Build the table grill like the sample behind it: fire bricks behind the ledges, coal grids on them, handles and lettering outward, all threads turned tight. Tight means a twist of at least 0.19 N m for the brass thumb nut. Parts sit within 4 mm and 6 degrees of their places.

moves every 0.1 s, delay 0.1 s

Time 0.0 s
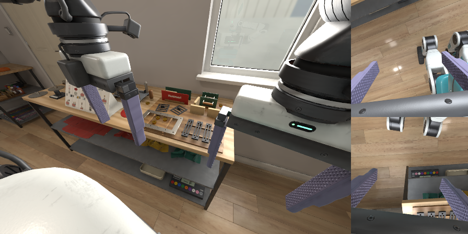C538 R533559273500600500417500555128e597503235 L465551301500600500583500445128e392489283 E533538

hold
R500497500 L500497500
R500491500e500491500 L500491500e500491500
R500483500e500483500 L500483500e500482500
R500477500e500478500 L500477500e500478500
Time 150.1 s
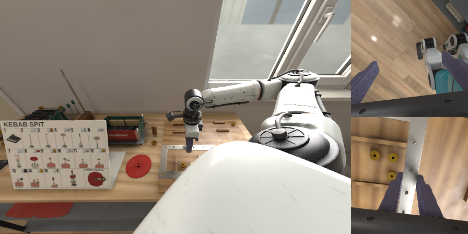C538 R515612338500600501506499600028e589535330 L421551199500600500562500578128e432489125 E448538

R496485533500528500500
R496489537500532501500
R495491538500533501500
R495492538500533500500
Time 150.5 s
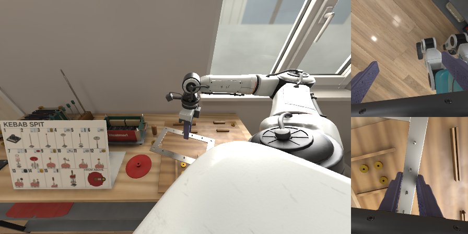C538 R514605352500600500549500587028e586537333 L421551199500600500562500578128e432490125 E448538

R495491539500533500500
R496491539500533501500
R496491538500533501500
R496491538501533501500e482505510
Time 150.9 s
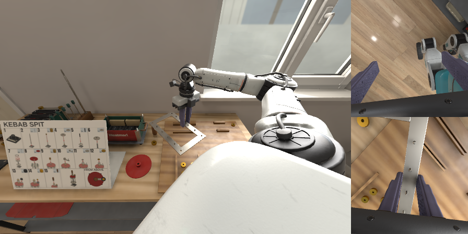C538 R512602370501600500586500552028e578542337 L421551199500600500562500578128e432490124 E448538

R495491538501533501500e481503510
R495491536501531501500e479502510
R496493528501524501500e482502508
R498494519501516501500e488501505
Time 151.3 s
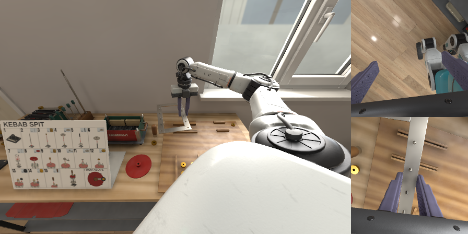C538 R511599386501600500600499505028e569543342 L421550199500600500562500578128e432489124 E448538

R499496509501507501500
R499498503500502501500
R499499500500500501500
hold
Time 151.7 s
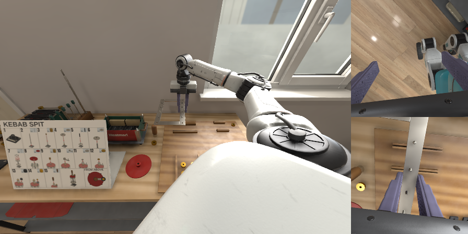C538 R510598389501600500600499494028e567543342 L421550199500600500562500578128e432489125 E448538

B500500501
B500500511
B500500528
B500500542
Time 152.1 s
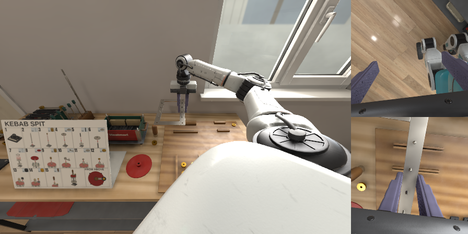C538 R510598389500600500600500494028e567543342 L421550199500600500562500578128e432489124 E448538

R498498499 L500500498 B500500546
B500500538
R500498500500500502500 L500500500 B500500520
hold
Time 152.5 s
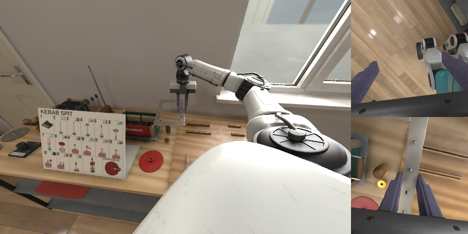C538 R510598389501600500600499495028e567543343 L421550198500600500562500578128e432490124 E448538

R502499501
hold
hold
hold
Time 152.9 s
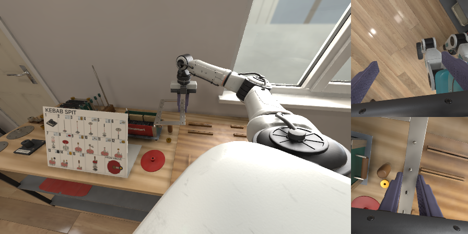C538 R510598389500600500600500495028e568543342 L421550199500600500562500578128e432490124 E448538

R493499498500506501500
R485499497500513501500
R474498495500522501500
R465498494500529501500
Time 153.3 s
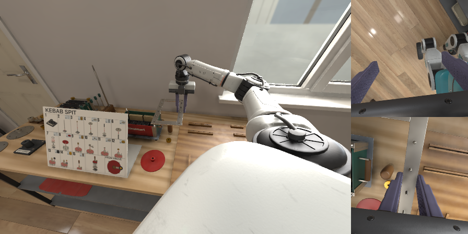C538 R507598389500600500599500485028e565544343 L421550199500600500562500578128e432490124 E448538

R461498493500531501500
R460498493500532501500
R460498493500532501500
R461498493500532502500
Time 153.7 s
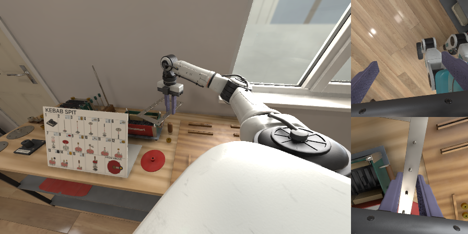C538 R491598386500600500581500441028e553546346 L421550199500600500562500578128e432490124 E448538

R461498493501533502500
R461499493501533501500
R460499493500533501500
R461499493500532501500
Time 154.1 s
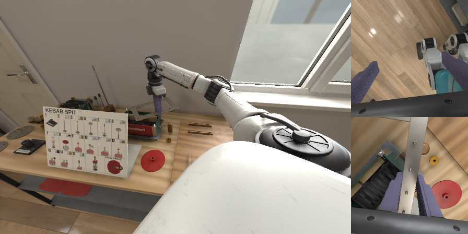C538 R474598383500600500542500409028e538548347 L421550199500600500562500578128e432490124 E448538

R463500494501531501500
R467502494501528500500
R477505496501519500500
R487506498501510501500
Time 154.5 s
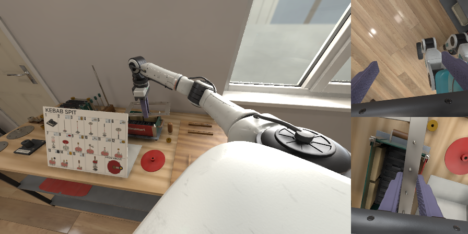C538 R458599380500600499495499400028e522548345 L421550199500600500562500578128e432490124 E448538

R496504500501504501500
R499500500502501500500
hold
R500498500501500499500
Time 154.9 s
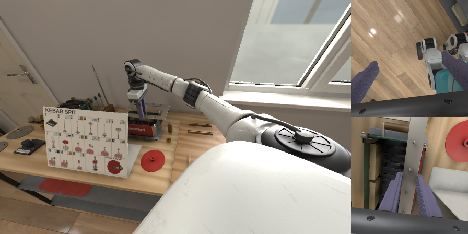C538 R454601380499600500486500401028e519548344 L421550199500600500562500578128e432490124 E448538

hold
hold
R496499498502500500500
R491499497
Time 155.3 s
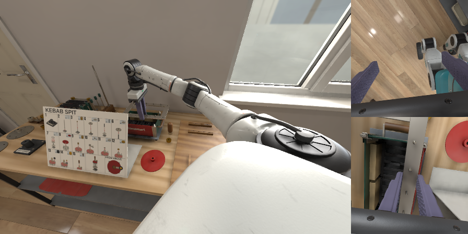C538 R454601380500600500485500401028e519548344 L421550199500600500562500578128e432490124 E448538

R483499494502500500500
R478500492503501500500
R478502492
R482504494502500500500
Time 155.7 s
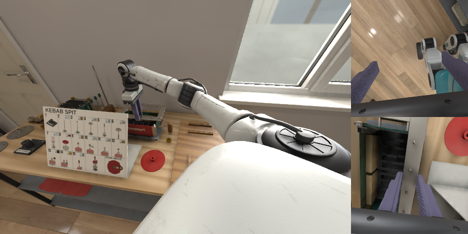C538 R448602377500600502485502401028e513548342 L421550199500600500562500578128e432490124 E448538

R488507496
R495510498502500500500
R499509500
R500505501
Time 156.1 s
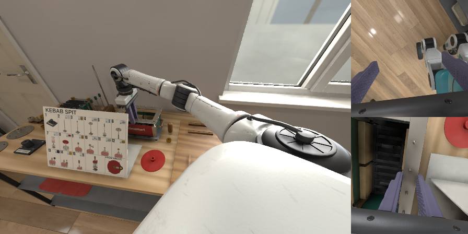C538 R442606375500600503485503401028e509549340 L421550199500600500562500578128e432490124 E448538

R500501500
hold
hold
hold
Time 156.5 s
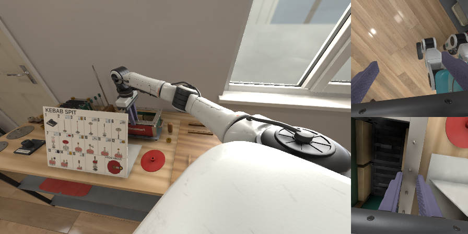C538 R442607375500600503485503401028e509550340 L421550199500600500562500578128e432490124 E448538

hold
hold
R500498501
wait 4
R499500499
R499502499500500500500
R500503500
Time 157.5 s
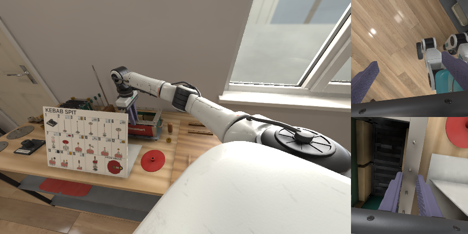C538 R442607375500600503485503401028e509550340 L421550199500600500562500578128e432490124 E448538

R500504501
R500504500
R500504500
R500503500
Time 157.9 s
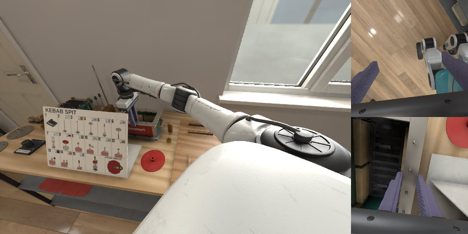C538 R442610375500600502485502401028e508551339 L421550199500600500562500578128e432490124 E448538

R500504500
R500504500
R500503500
R500502501
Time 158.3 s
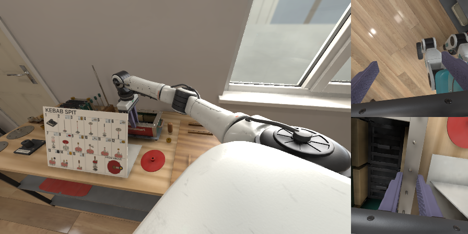C538 R442612375500600502485502401028e509552339 L421550199500600500562500578128e432490124 E448538

R500501500
hold
hold
R500499500
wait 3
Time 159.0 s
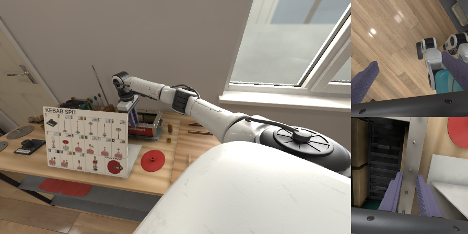C538 R442612375500600503485503401028e509552339 L421550199500600500562500578128e432490124 E448538

hold
hold
R500498500
hold
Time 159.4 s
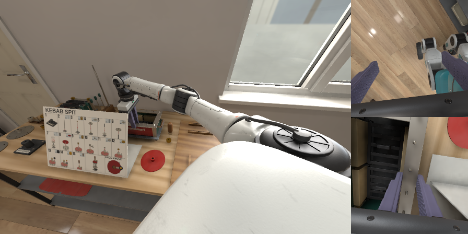C538 R442612375500600502485502401028e509552339 L421550199500600500562500578128e432490124 E448538

R500499500500500500510
hold
hold
hold
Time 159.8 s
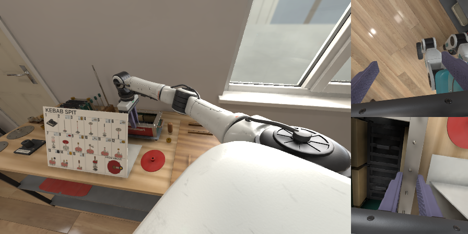C538 R442612375500600502485502401028e509552339 L421550199500600500562500578128e432490124 E448538

hold
hold
hold
R500497501
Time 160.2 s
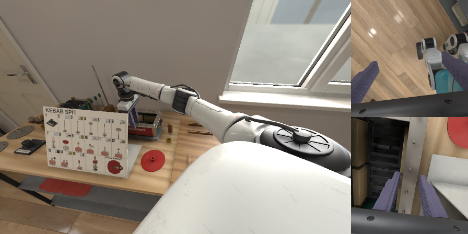C538 R442612375500600502485502401038e509552339 L421550199500600500562500578128e432490125 E448538

R501490501
R501476500499500500500
R506466499498498499500
R518470500498493499500
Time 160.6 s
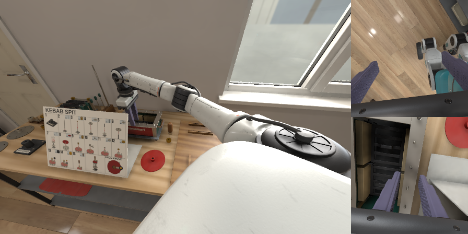C538 R442605375500600502485502401038e508549340 L421550199500600500562500578128e432490124 E448538

R531481502499487500500
R544493503499482500500
R552501503499479500500
R555504503499478499500
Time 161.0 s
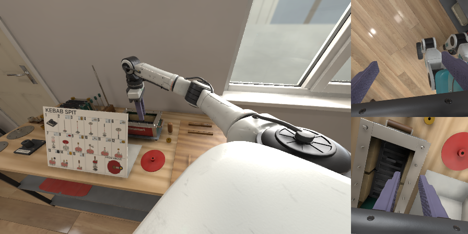C538 R458598376500600501507501400038e521548344 L421550199500600500562500578128e432490124 E448538

R554503503499478499500
R554503503499478500500
R554504503500478500500
R554504503500478500500
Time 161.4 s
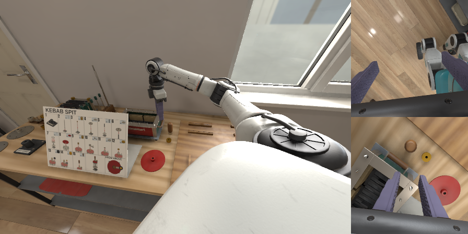C538 R485600377500600501544501410038e551549346 L421550199500600500562500578128e432490124 E448538

R554503503499478499500
R554503503499478499500
R553504504499478500500
R554504504500478500500
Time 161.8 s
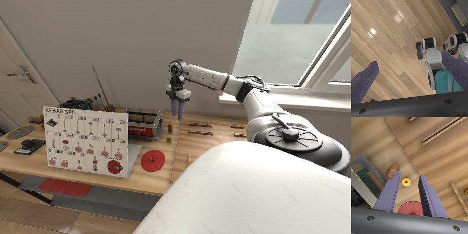C538 R506601378500600500568500427038e568545342 L421550199500600500562500578128e432490124 E448538

R554503503500478500500
R554503503500478499500
R554504503500478499500
R554504503499478500500
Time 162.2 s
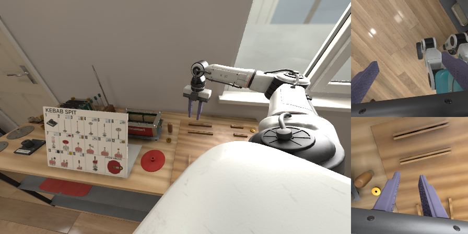C538 R533603380500600501590500457038e589535330 L421550199500600500562500578128e432490125 E448538

R554503503499478500500
R554503504500478500500e521484477
R554503504500477500500e518489479
R554503503500477500500
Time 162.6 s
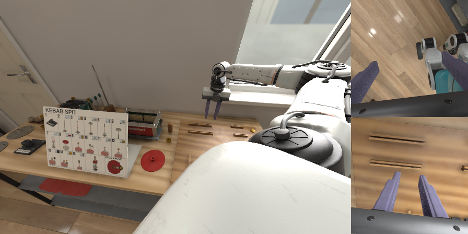C538 R554604381500600500599500485038e597528322 L421550199500600500562500578128e432490125 E448538

R554503503500478499500
R554503503500478499500
R554504504500477500500
R554504504500477500500
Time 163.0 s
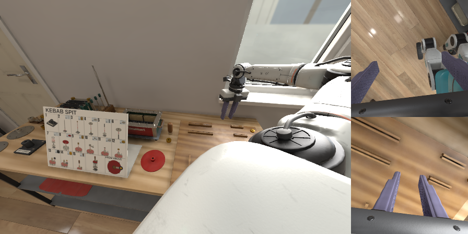C538 R578606382500600500598500519038e603524314 L421551199500600500562500578128e432490125 E448538

R554503503500478499500
R554503503500478499500e505505493
R554503503500477500500e503507497
R554504503500477500500e501509500
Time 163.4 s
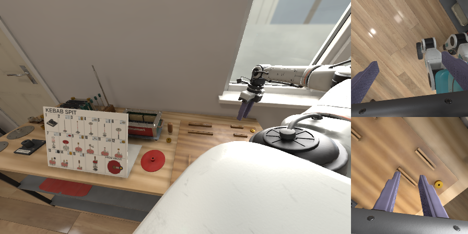C538 R605607384500600500584501554038e605525310 L421550199500600500562500578128e432490124 E448538

R552505504500478499500
R545509504500480499500
R536516503500484499500
R522527502501491499500
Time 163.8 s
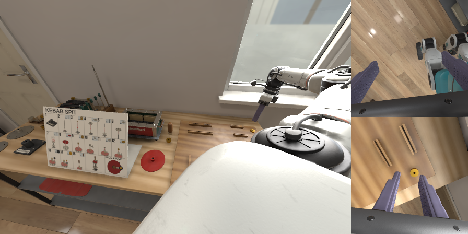C538 R623610385500600500567501574038e604529313 L421550199500600500562500578128e432490124 E448538

R509534501501496499500
R503529500
R501520501
R500510500
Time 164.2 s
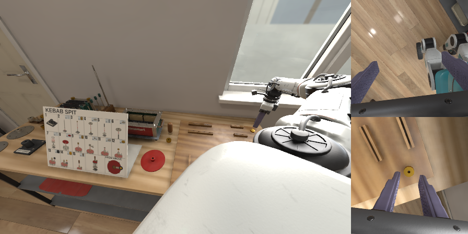C538 R627623385500600500562500578038e602534317 L421550199500600500562500578128e432490124 E448538

hold
hold
hold
R500504500
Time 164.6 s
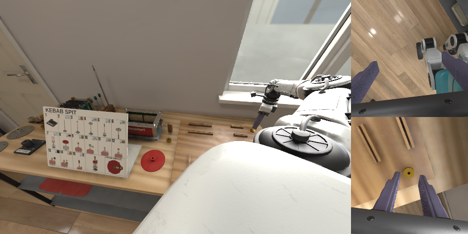C538 R627625385500600500562499578038e602535317 L421550199500600500562500578128e432490125 E448538

R500509500
R499516500
R499521499499500501500
R500520500
